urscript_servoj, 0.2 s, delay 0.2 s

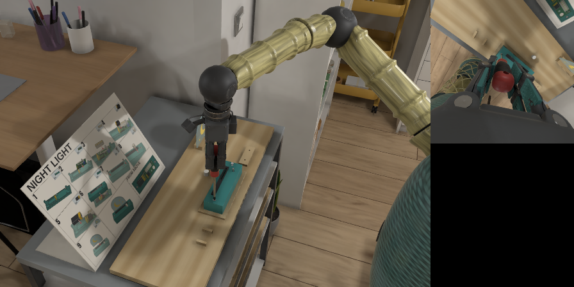R joints 118 16 87 98 -65 -91 -133, 632 133 236, 3 -1 -100, 56 -83 2, 31. Torso joints 517. Camera 174 845 1026, 41 -63 -66, -84 -54 0
servoj([2.0554, 0.2868, 1.5209, 1.7147, -1.1318, -1.5965, -2.3200])
rq_move(184)
set_torso([0.517])

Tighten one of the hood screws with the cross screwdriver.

servoj([2.1419, 0.2710, 1.4062, 1.7004, -1.0358, -1.5200, -1.6054])
rq_move(255)
